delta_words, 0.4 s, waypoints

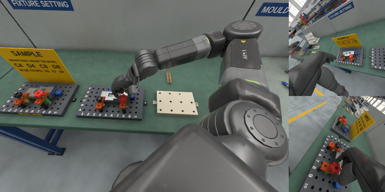R -97 434 332, 0 100 0, -98 0 20, 17, tips 12 24 124, 16 70 126, 6 44 71, -10 40 63, -21 40 57. L -396 116 161, 0 100 0, 62 0 -79, 96, tips 15 12 123, 21 -106 124, 4 -106 125, -13 -107 122, -28 -104 102. Base. Head -38 51. Camera 546, 1 79 62, 100 -1 0

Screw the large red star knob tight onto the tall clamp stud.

R away 1 cw 30 close 15t507522494i503477493m500500496r500500496l500500497 L right 0 tipaway 0 B500500500 E500500
